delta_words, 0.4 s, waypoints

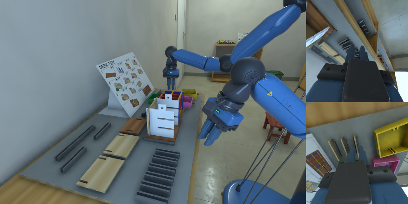R 104 384 1050, 0 100 0, 95 0 -30, 16. L 152 327 431, -33 94 11, 42 24 -88, 18. Base. Camera 1267, -1 42 91, 100 4 0

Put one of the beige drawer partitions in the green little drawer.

R left 2 down 28 near 1 tipaway 0 L down 1 B500500500
